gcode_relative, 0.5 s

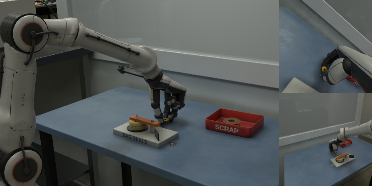R 651 -16 21, 0 0 -100, 100 8 0, 19, tips 22 47 176, 34 87 177, 9 88 178, -14 57 85, -30 57 77. Base. Camera -379 -959 569, 66 69 -30, 71 -70 -5

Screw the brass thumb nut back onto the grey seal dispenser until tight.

G91 G1 X-7.8 Y0.7 Z74.5 A0.0 B0.0 C0.0 S4.3
M100 (ring) -1.0 0.6 -2.7
M100 (little) -0.5 1.0 -2.9
